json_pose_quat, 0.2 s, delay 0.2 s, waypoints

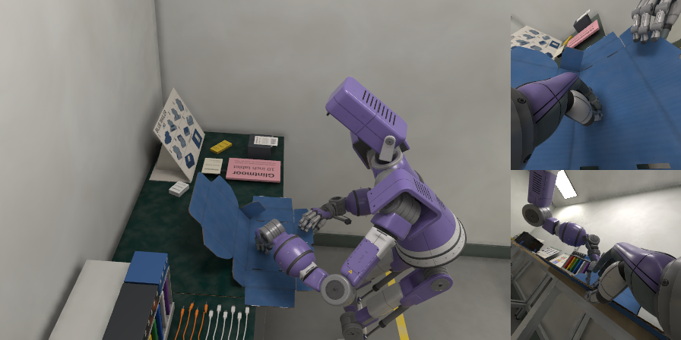R 311 -52 808, 58 67 -47, 30 36 88, 43, tips 16 17 124, 21 75 125, 4 75 126, -12 76 121. L 468 52 797, 1 -1 -100, -27 96 -1, 3, tips 16 -40 123, 21 -56 124, 4 -59 125, -12 -60 121. Base. Camera 479 1323 2065, 3 -82 -58, -100 -6 4
{"right": {"position": [0.311, -0.052, 0.808], "rotation": [0.181, 0.295, 0.804, 0.484], "gripper": 0.043, "thumb": [0.016, 0.017, 0.124], "index": [0.021, 0.075, 0.125], "middle": [0.004, 0.075, 0.126], "ring": [-0.012, 0.076, 0.121]}, "left": {"position": [0.468, 0.052, 0.797], "rotation": [0.003, -0.134, 0.991, -0.006], "gripper": 0.003, "thumb": [0.016, -0.040, 0.123], "index": [0.021, -0.056, 0.124], "middle": [0.004, -0.059, 0.125], "ring": [-0.012, -0.060, 0.121]}, "base": [0.000, 0.000, 0.000]}

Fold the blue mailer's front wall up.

{"right": {"position": [0.351, -0.042, 0.856], "rotation": [0.091, 0.217, 0.901, 0.365], "gripper": 0.032, "thumb": [0.014, 0.020, 0.124], "index": [0.021, 0.076, 0.125]}, "left": {"position": [0.466, 0.056, 0.784], "rotation": [-0.001, -0.134, 0.991, 0.002], "gripper": 0.023, "thumb": [0.014, -0.025, 0.126], "index": [0.022, -0.067, 0.127], "ring": [-0.012, -0.060, 0.122]}}
